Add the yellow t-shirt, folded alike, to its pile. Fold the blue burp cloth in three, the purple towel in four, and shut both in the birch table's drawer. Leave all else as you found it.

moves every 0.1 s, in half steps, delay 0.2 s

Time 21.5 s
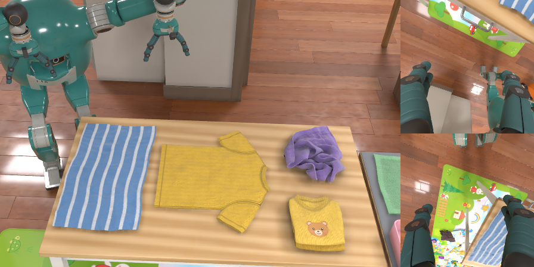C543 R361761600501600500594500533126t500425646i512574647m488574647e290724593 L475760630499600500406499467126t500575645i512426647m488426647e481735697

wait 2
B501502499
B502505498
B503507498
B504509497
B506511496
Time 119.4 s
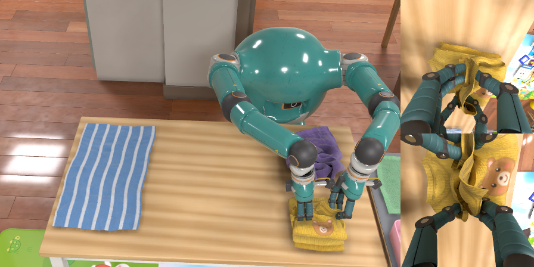C543 R578785476516599501500501400013t500481644i512512646m488511645e532744539 L603786475484599497506498400011t500518643i512490645m488489645e643745543

Lt500502501
hold
L501502498
R500502500496500499500 L501504498496500499500
R500506500492500499500 L499506497494500500500
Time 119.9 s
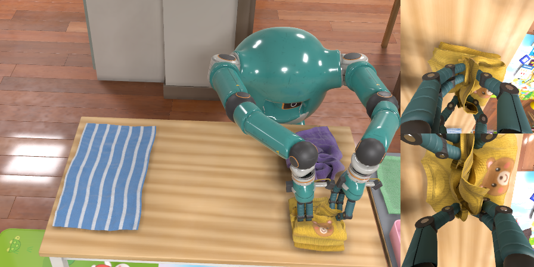C543 R578785475516599501500501400015t500479645i512512646m488511646e535744539 L603786475484599498506498400014t500520645i512489646m488488646e642745543

R499508497492500499500 L499506497491500501500
R499508497492500499500 L500508500491500501500
R501506498489500500500 L501508498492500499500
R501506498490500498500t500499500 L499506497490500498500
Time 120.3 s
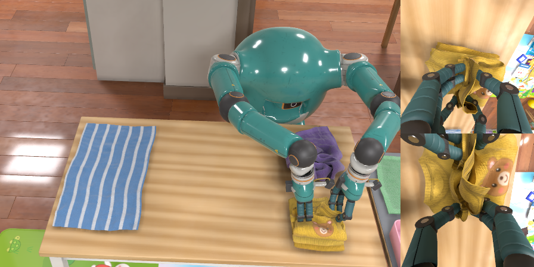C543 R578786475516599497500497400015t500479645i512512646m488511646e529744539 L603787474484598493506494400014t500520645i512489646m488488646e646745543

R501508498492500499500 L499508497489500500500
R499508497492500499500 L501508498491500501500
R500508500492500499500 L501508498492500499500
R498506499492500499500 L501508498492500499500
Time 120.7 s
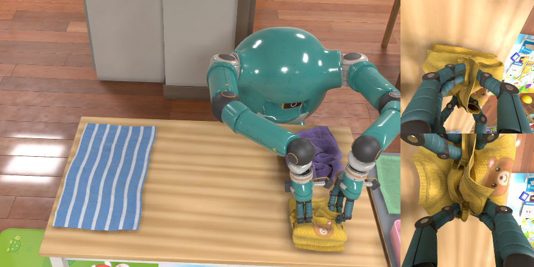C543 R578788474516598490500490401016t500478645i512512646m488511646e523744539 L602789474484598486506487401014t500520645i512489646m488488646e652746543

hold
R501504498497500501500
L498502499
R500502500500500500500
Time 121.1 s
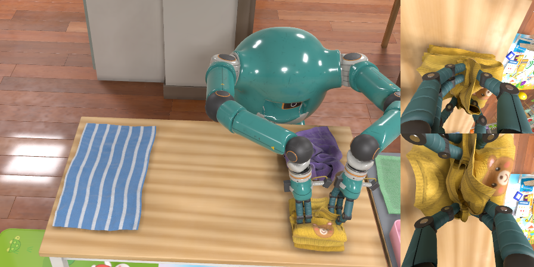C543 R578788474517597484500484401016t500478645i512512646m488511646e519743539 L603790474484597481506482402014t500520645i512489646m488488646e656746544

hold
hold
R501504498
R501506498 L501504498
hold
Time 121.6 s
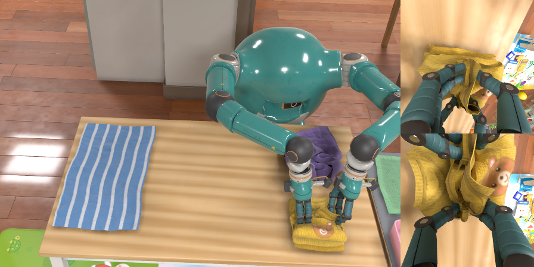C543 R578789474516597484500484401016t500478645i512512646m488511646e519743539 L603790474484597481506482402014t500520645i512489646m488488646e656746544

hold
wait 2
L500504500
R500504500 L500506500
hold
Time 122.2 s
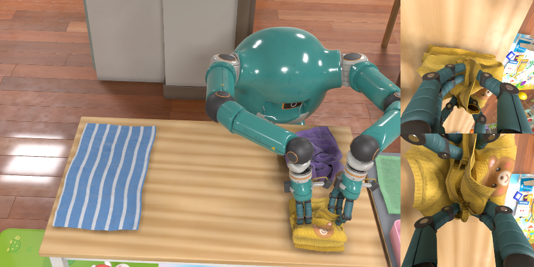C543 R578789474516597484500484401016t500478645i512512646m488511646e519744539 L603790474484597481506482402014t500520645i512489646m488489646e656746544

hold
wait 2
L499504497
R499504497
hold
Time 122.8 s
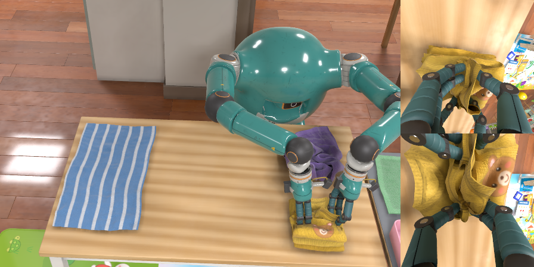C543 R578789474516597484500484401016t500478645i512512646m488511646e519744539 L603791474484597481506482402014t500520645i512489646m488489646e656746544

L500502500
hold
R500502500
hold
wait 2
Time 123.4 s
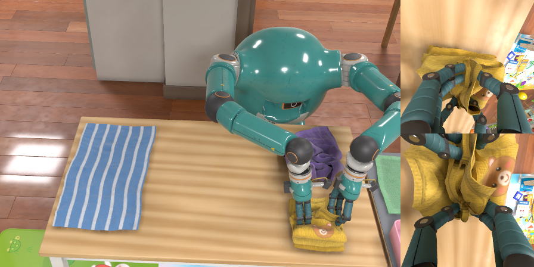C543 R578790474516597484500484401016t500478645i512512646m488511646e519744539 L603791474484597481506482402014t500520645i512489646m488489646e656747544

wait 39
Rt500498501i500503501m500504501 L500502500t500503501i500496501m500496501
R502502501t500488502i500516502m500516502 Lt500513501i500483502m500484502
R501502503t500478501i500530501m500530501 L501502503t500524501i500469501m500470501
R500502504502500501500t500476500i500531500m500531500 L500502504502500501500t500525500i500468500m500468500
R500502504503500499500t500479499i500526498m500529498 L499502504504500500500t500519499m500472498
R500500504504500500500t500490499i500519497m500521497 L499500504504500500500t500509499i500488499m500486498
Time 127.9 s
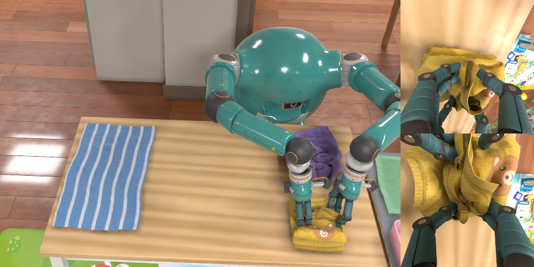C543 R578790475516597484500484401037t500469646i512524648m488523648e519744539 L603791474484597481506482402037t500531646i512476648m488477648e656746544

R500500506504500500500i500513497m500515497 L500500506504500500500i500493499m500495499
R502500507504498500500i500509498m500509498 L502500507506500500500i500494499
R500500506504500500500i500501500m500499500 L500500506508500501500m500501500
R500502506504500500500t500504500i500495501m500495501 L500500506506500500500
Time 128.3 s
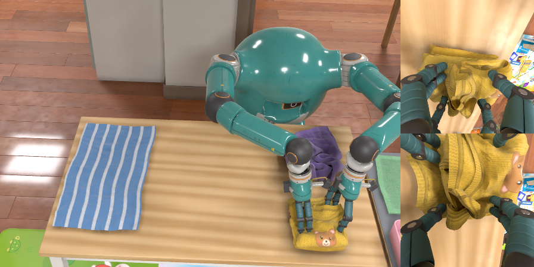C543 R578790476517598487500486401082t500452645i512551646m488552646e519744539 L603791475485598484506485401078t500548645i512455647m488452646e656747543

R500502506504500500500t500508500i500490502m500490502 L502500507504500500500i500497500
R500500506t500499500i500495501m500494501 L502500507504502500500i500498500
R502500507504500501500t500502500i500495501m500494501 L500500506504502500500i500501500
R500500506t500508499i500491500m500490500 L498500506
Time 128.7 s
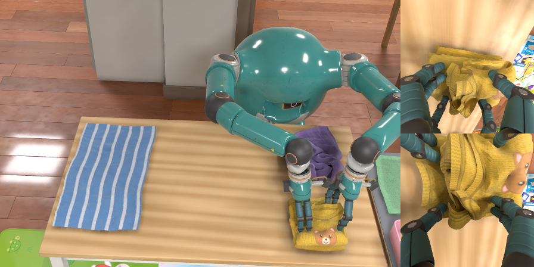C543 R578790477517598490500490401078t500455645i512550646m488551646e519744539 L603791477484598489506490401080t500548645i512451646m488452646e654747543

R502500505t500515499i500488500m500487500 L500500504503500499500i500502500
R500500504503500499500i500488499m500488499 L502500505
R500502506t500508499i500490499m500490499e497494501 L500500506502500501500
R500502506t500505499i500492499m500492499 L500500506502500501500
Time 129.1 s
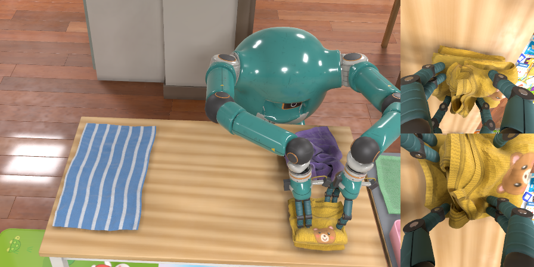C543 R578790479516598491500491400061t500462645i512541647m488541647e519744539 L603791478485598491505492400079t500548645i512452646m488452646e654747543

R500500506t500502500i500495500 L500500504503500499500
R500502506502500501500m500497500 L500502504
R500500504t500500501m500498501 L500500504502500501500
R500500504 L500500506
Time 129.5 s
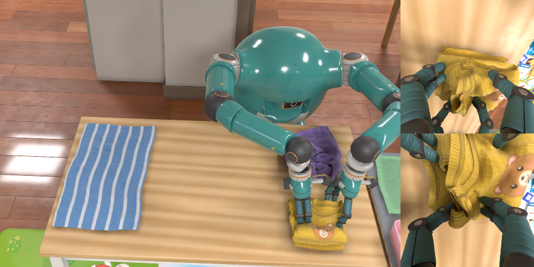C543 R578790480517598492500492400043t500471644i512531646m488532646e518743539 L603791479485599493505494400079t500548645i512452646m488452646e654746543

R500500506 L500500506
R500500506 L500500504
L501500503
hold
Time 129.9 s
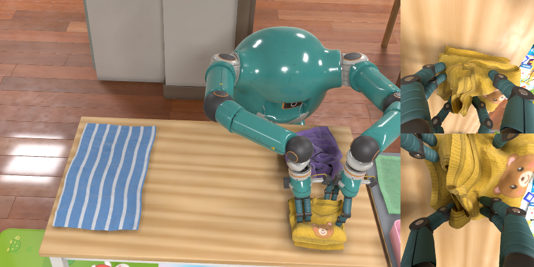C543 R578790481517598493500493400043t500471645i512530646m488531647e518743539 L603791481485599494505494400079t500548645i512452646m488452646e655746543

hold
Rt500499501
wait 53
R499502502t500499500i500501501m500501500 Lt500501500m500499500
R500502504t500492500i500508501m500507500
R500500504t500484500i500515501m500515500
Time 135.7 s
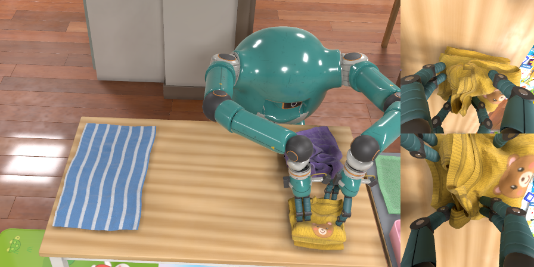C543 R578790482517598493500493400043t500470646i512530646m488531647e517743539 L603791481485599494505494400079t500548645i512452646m488452646e656746544

R500500504t500482500i500516500m500516500
R500500504t500484499m500514499
R500500504t500488499i500507499m500510499
R500500504t500491499i500504500m500507500
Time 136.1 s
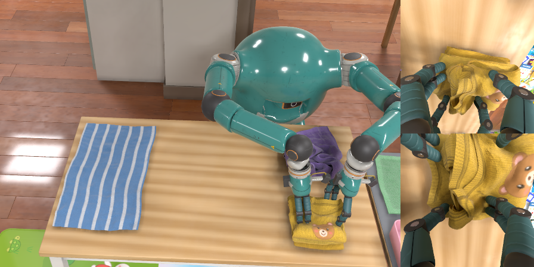C543 R578790483517598493500493400070t500456646i512543647m488544647e517743539 L603791481485599494505494400080t500549645i512452646m488452646e656746544

R500500504t500493499i500503500m500505500
R500500506t500498500m500501500
Rt500503500i500500499m500497500
R499500504t500505501i500499500
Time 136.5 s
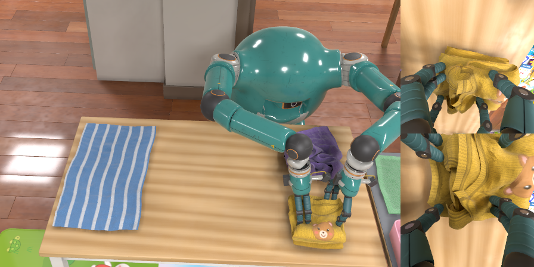C543 R578790484517598493500493400087t500446645i512549647m488552646e516743539 L603791481485599494505494400080t500549645i512452646m488452646e656746544

R500500504m500497500
R500498504 L499498502
R500494504 L499494502
R500490506498500499500 L500490504496500500500
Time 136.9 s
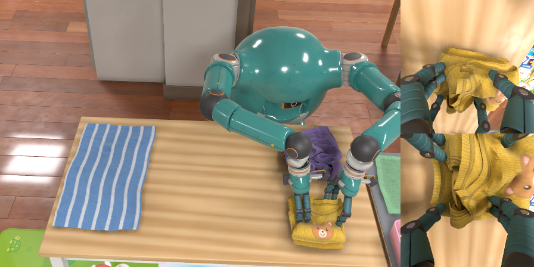C543 R578790485517598493500493400081t500450646i512548647m488549646e515743540 L603791481485599494505494400080t500549645i512452646m488452646e656746544

R502486507494500500500 L500486506494500500500
R502482507492500499500 L501482509494500500500
R500478504492500499500 L500478511491498501500
R500476504491500501500 L500476511489498500500
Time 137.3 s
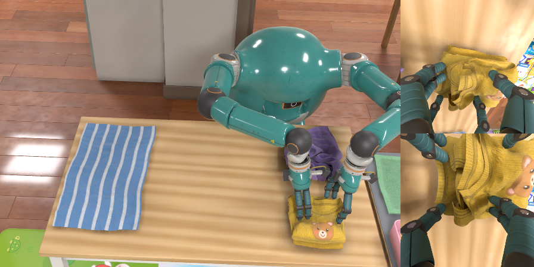C543 R579788486517598490500490401080t500451646i512548647m488549646e513741540 L603789482485598491505491400080t500549645i512452646m488452646e658745544

R500474506489500500500 L502474511489500500500e523480513
R500470506489502500500e487476512 L501470513489500500500e520476514
R500468506489502502500 L501468515489498500500
R502468507487500501500 L501468515487498501500
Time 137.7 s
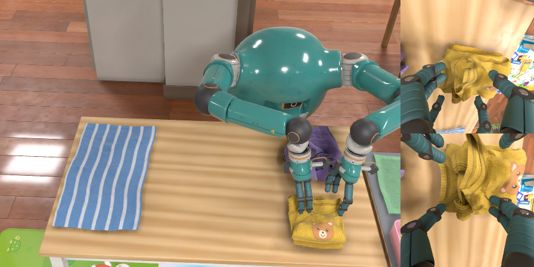C543 R578782487517597483500482402080t500451646i512548647m488549646e511738542 L603783484485597483506483402080t500549645i512452646m488452646e662742546

R500472506487500500500 L501472515487500501500
R499480502492502499500 L501482509
hold
hold
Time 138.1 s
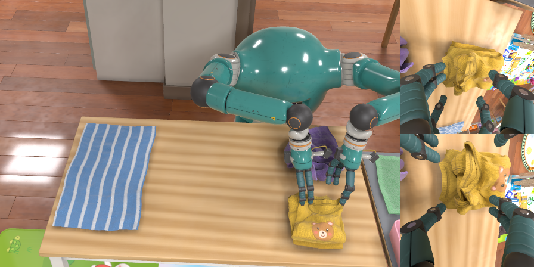C543 R579775488516595474499473404080t500451646i512548647m488549646e508734544 L603776487484595474506474404080t500549645i512452646m488452646e668738550

R500502500 L500500500
Rt500502500i500496500m500495500 L500500500t500496500i500505500m500505500
R501502496506500500500t500510500i500488500m500487500 L500502496504502500500t500488500i500513500m500513500
R502506490511502500500 L499506491511504500500
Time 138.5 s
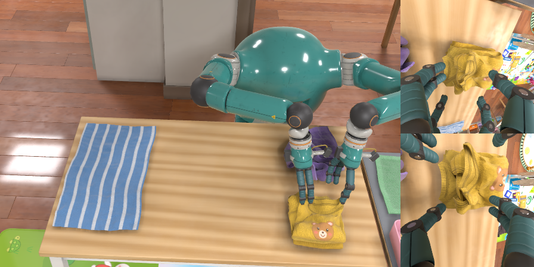C543 R579775488516595473499473404080t500451646i512548647m488549646e508733545 L603776487484595474506475403080t500549645i512453646m488452646e668737550

R502508488511502498500t500509500i500488500m500488500 L500508489513504499500t500491500i500512500m500512500
R500508489511502498500t500508500i500495500m500495500 L500506489513504499500t500495500i500505500m500505500
R501508492511502500500t500504500i500495500m500495500 L499506491513504499500t500496500i500505500m500505500
R502508490511504500500t500505500i500496500m500496500 L501508492513504500500t500495500m500504500
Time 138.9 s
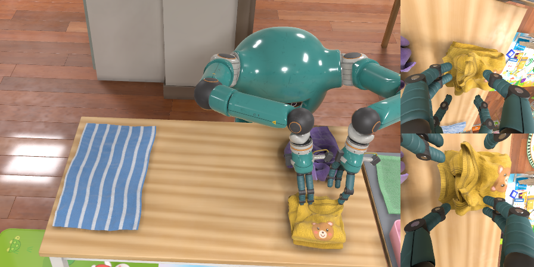C543 R579777486517597480498480402058t500461646i512536647m488536646e511735543 L603777486484597482504482402055t500538645i512466646m488465646e664738548

R502508490511502500500t500501500i500499500m500499500 L501510492511504500500t500499500i500500501m500501500
R501510492509502499500t500509498i500494499m500494499 L500510494511504500500t500493499i500505499m500505499
R500510494509502499500t500503500i500498500m500498500 L498510495511502500500t500498500i500501500m500501500
R500508496509500499500t500507499i500494499m500495500 L500510496509502499500t500493499i500506499m500505499
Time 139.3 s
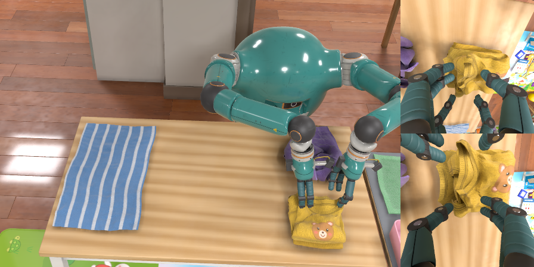C543 R579778484517598488496489401050t500465646i512532647m488532646e516737542 L603779484484598491501491400049t500534645i512468647m488468646e658740546

R500510496506500500500t500499501i500501501m500501501 L500510496509502499500t500501501i500499501m500499501
R500512496506500500500i500501500 L500510496509500499500
R500512496506500500500 L500512496509500499500m500498501
R501512496506498500500 L499512497509500499500t500501500i500499500
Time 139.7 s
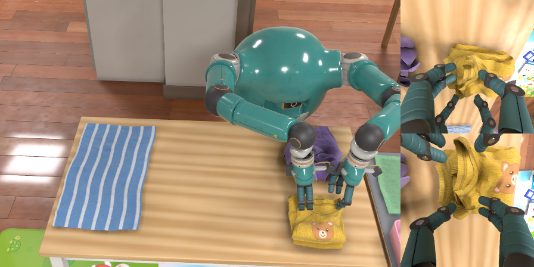C543 R579781483517598494495495400041t500470645i512529647m488529647e519739540 L603781483484599499499499400042t500530645i512471646m488471646e653741545

R501512498506498500500 L501512498509500499500
R499512497506500500500 L501512498509500499500
R499514497506500500500 L499514497508502501500
R501514498506500500500 L499514497506502500500
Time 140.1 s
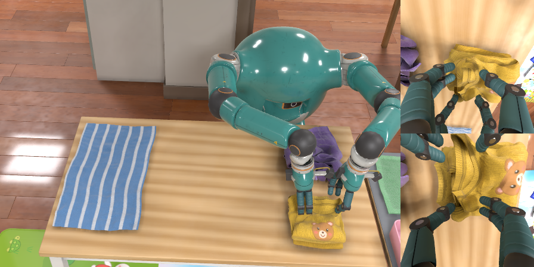C543 R579783483517599499496500400044t500469646i512530647m488530647e522741539 L603784483484599506499506400045t500531646i512470647m488469647e647743543

R501514498504500500500 L501516498507500498500
R500514500504500500500 L501514498507500498500
L498508499
hold
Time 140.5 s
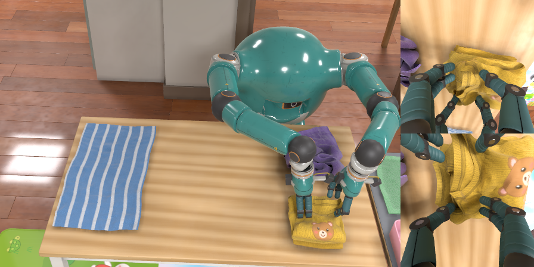C543 R579786483517598503496504400044t500469646i512530647m488530647e524743539 L603787483485598512499512401045t500531645i512470647m488469647e642745543

R500500500 L502500501
hold
hold
hold
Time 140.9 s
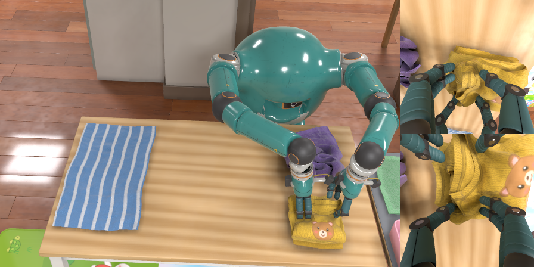C543 R579787483517598504496505400044t500469646i512530647m488530647e524744538 L603788483485598513498513401045t500531645i512470647m488469647e640746542

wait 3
R501500498t500506500i500495500m500494500 L499500497t500495500i500505500m500505500
R500500496 L500498496
R500500496 L500498496t500495500i500505500m500505500
R500500496t500506500i500495500m500494500 L501500496t500495500i500505500m500505500
R500500496t500506500i500495500m500494500 L500500496498500499500t500495500i500505500m500505500
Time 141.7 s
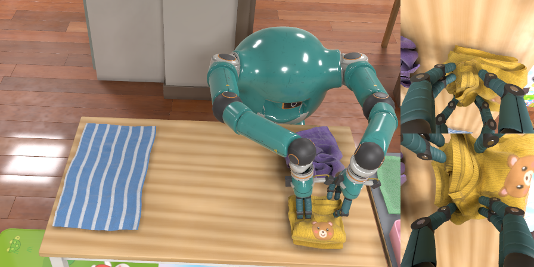C543 R579787482517598504496505400037t500473646i512527647m488527647e525744538 L603788482485598513498513401039t500528645i512473647m488472647e639746542

R500500496t500506500i500495500m500494500 Lt500495500i500505500m500505500
R500500496t500506500i500495500m500494500 L499498497t500495500i500505500m500505500
Rt500506500i500495500m500494500 L501500496t500495500i500505500m500505500
R501500498t500506500i500495500m500494500 L501500496t500495500i500505500m500505500
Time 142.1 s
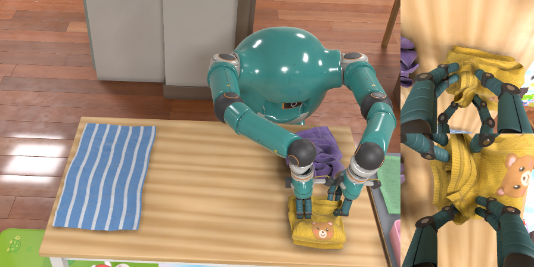C543 R579787481517598504496505400025t500479646i512522646m488521647e526744538 L603788481485598512498512401028t500523645i512478647m488478647e638746543

R501500496t500506499i500495500m500494499 Lt500495500i500505500m500505500
Rt500506499i500495500m500494499 L499498497497500501500t500495500i500505500m500505500
R499500497t500506499i500495500m500494499 Lt500495500i500505500m500506500
Rt500505500i500495500m500494500 Lt500495500i500505500m500506500
